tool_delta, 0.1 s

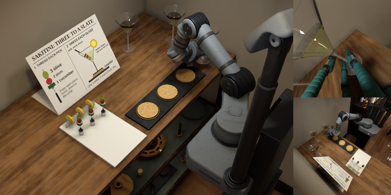R 310 1318 1589, 54 50 67, 78 0 -62, 36. Camera 1369, 1 73 69, 100 -1 0

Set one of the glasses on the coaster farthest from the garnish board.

R500500500500500500475
